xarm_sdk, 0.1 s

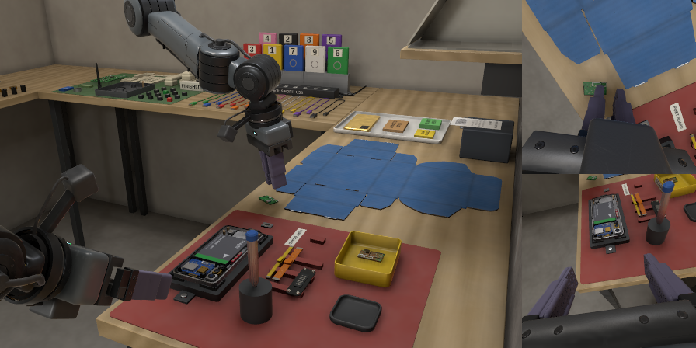R 272 -215 103, -1 82 -57, 100 0 -1, 90. L 257 233 52, 10 14 -99, 80 -60 0, 15. Base. Camera 641 -583 426, -42 83 -37, 89 45 -2
right.set_servo_cartesian([271.8, -215.3, 102.7, -179.3, -55.0, 89.6])
right.set_gripper_position(811)
left.set_servo_cartesian([256.6, 233.4, 52.1, -179.8, -9.5, 53.2])
left.set_gripper_position(134)
base.move(0.0, 0.0, 0.0)

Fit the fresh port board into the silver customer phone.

right.set_servo_cartesian([271.9, -215.3, 102.7, -179.4, -55.0, 89.6])
left.set_servo_cartesian([245.4, 239.9, 52.2, -179.7, -10.0, 60.8])
base.move(-0.1, 0.1, 0.0)
